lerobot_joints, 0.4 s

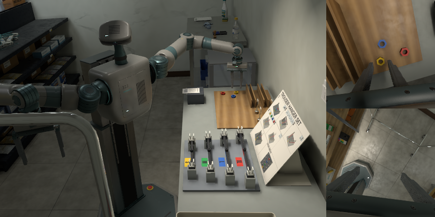R joints 61 124 -42 128 -64 97 -135, 220 -565 284, 0 0 -100, -54 -84 0, 128. L joints 80 112 -91 89 94 -80 -86, 238 810 64, 0 0 -100, -89 -46 0, 45. Torso joints 692. Base. Camera 1255 -946 974, -62 63 -47, 74 67 -8
{"right_j1.pos": 60.9, "right_j2.pos": 123.9, "right_j3.pos": -42.5, "right_j4.pos": 127.9, "right_j5.pos": -63.7, "right_j6.pos": 97.4, "right_j7.pos": -135.1, "right_grip.pos": 100, "left_j1.pos": 79.9, "left_j2.pos": 111.6, "left_j3.pos": -90.7, "left_j4.pos": 88.9, "left_j5.pos": 94.0, "left_j6.pos": -80.0, "left_j7.pos": -85.8, "left_grip.pos": 35, "t1.pos": 692.0, "forward.pos": 0.0, "left.pos": 0.0, "turn_left.pos": 0.0}

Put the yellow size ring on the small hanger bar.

{"right_j1.pos": 60.9, "right_j2.pos": 123.9, "right_j3.pos": -42.5, "right_j4.pos": 127.9, "right_j5.pos": -63.7, "right_j6.pos": 97.4, "right_j7.pos": -135.1, "right_grip.pos": 100, "left_j1.pos": 79.6, "left_j2.pos": 110.9, "left_j3.pos": -94.2, "left_j4.pos": 88.3, "left_j5.pos": 94.3, "left_j6.pos": -76.3, "left_j7.pos": -86.0, "left_grip.pos": 35, "t1.pos": 691.9, "forward.pos": 0.0, "left.pos": -0.2, "turn_left.pos": 0.0}
